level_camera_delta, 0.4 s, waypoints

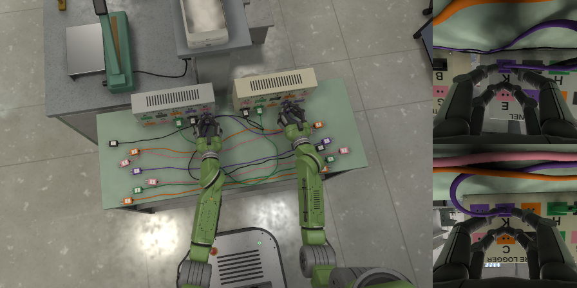R 279 1107 428, -14 34 93, -99 0 -15, 18, tips 18 -17 146, 18 17 146, -18 6 145, -18 -5 146. L -33 1107 378, -8 35 93, -100 0 -9, 17, tips 18 16 146, 18 -17 145, -18 -5 147, -18 4 148. Base. Camera 2014, 0 97 25, 100 0 0

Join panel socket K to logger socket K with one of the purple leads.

R497499515500500500485t500516493i500477490m500479488r500521488 L497498515500500500485t500477489i500533482m500535475r500463473 B500500500
